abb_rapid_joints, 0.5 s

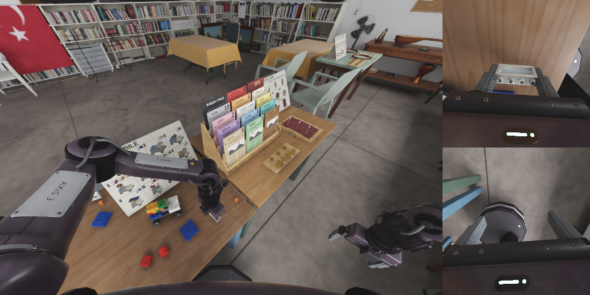R joints 62 109 -95 123 -58 -9 -39, 236 -451 103, -1 1 -100, -63 -77 0, 110. L joints 80 18 -112 99 -66 -13 -56, 382 38 48, 0 0 -100, -71 -70 0, 63. Torso joints 765. Base. Head 0 46. Camera 135 -4 717, 70 0 -72, 0 -100 0
T_ROB_R: MoveAbsJ [62.2,108.7,-95.5,123.4,-58.3,-9.3,-39.0], vmax, fine, tool0;
T_ROB_R: g_MoveTo 110.0;
T_ROB_L: MoveAbsJ [80.2,18.0,-112.4,98.7,-66.0,-13.2,-55.9], vmax, fine, tool0;
T_ROB_L: g_MoveTo 62.9;
Set_torso [764.6];
Set_base [0.0,0.0,0.0];
Set_head [0.0,45.7];

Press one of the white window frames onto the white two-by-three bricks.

T_ROB_R: MoveAbsJ [62.2,108.6,-95.6,123.3,-58.2,-9.3,-39.1], vmax, fine, tool0;
T_ROB_L: MoveAbsJ [90.5,35.5,-114.6,110.3,-66.8,-8.0,-73.1], vmax, fine, tool0;
T_ROB_L: g_MoveTo 53.1;
Set_base [-0.1,-0.1,0.0];
Set_head [0.1,45.9];
